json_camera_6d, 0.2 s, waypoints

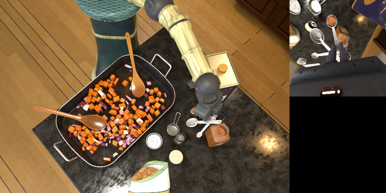R 244 74 1042, 22 50 84, 64 -72 26, 11. Camera 1239, 1 -35 -94
{"arm": {"position": [0.244, 0.074, 1.042], "rotation": [-0.735, -0.479, 0.479, 0.640, -0.724, 0.258], "gripper": 0.011}}

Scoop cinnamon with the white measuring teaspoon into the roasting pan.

{"arm": {"position": [0.197, 0.074, 1.050], "rotation": [-0.726, -0.536, 0.430, 0.667, -0.702, 0.251], "gripper": 0.000}}
